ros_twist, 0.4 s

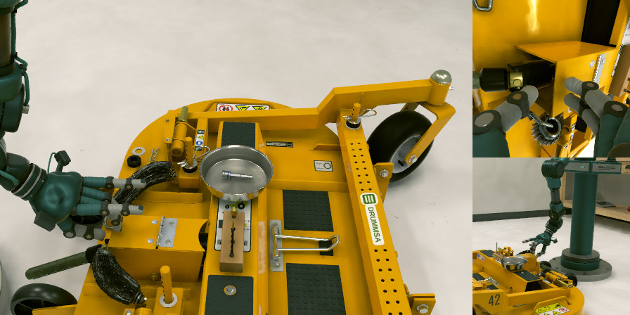R 464 90 221, 67 8 -74, 73 9 67, 29, tips 0 -25 145, 35 101 131, 12 23 146, -12 22 147, -35 103 129. Camera 711 -503 910, -1 76 -65, 100 4 3

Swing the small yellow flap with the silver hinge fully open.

twist: {linear: {x: 0.052, y: 0.001, z: 0.001}, angular: {x: 0.01, y: 0.00, z: -0.01}}
gripper: {position: 0.030}
thumb: {thumb_x: 0.000, thumb_y: 0.000, thumb_z: 0.000}
index: {index_x: 0.000, index_y: 0.000, index_z: 0.000}
middle: {middle_x: 0.000, middle_y: 0.000, middle_z: 0.000}
ring: {ring_x: 0.000, ring_y: 0.000, ring_z: 0.000}
little: {little_x: 0.000, little_y: 0.000, little_z: 0.000}
